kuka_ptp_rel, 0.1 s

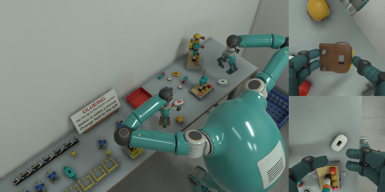R joints 104 114 -60 133 -68 89 47, 358 -345 121, -1 -1 -100, -100 1 1, 29, tips 0 -24 130, 12 23 131, -12 22 130. L joints 109 75 -62 138 -79 92 -136, 359 164 75, 0 0 -100, -71 71 0, 58, tips 0 36 145, 12 -38 146, -12 -38 146. Torso joints 337. Base. Camera -266 797 1475, 47 -38 -80, -65 -76 -3

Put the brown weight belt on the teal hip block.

R: GRIP(29.3)
L: PTP_REL {A1 2.95, A2 -4.14, A3 -0.69, A4 -2.40, A5 1.11, A6 0.82, A7 5.33}
L: GRIP(42.7)
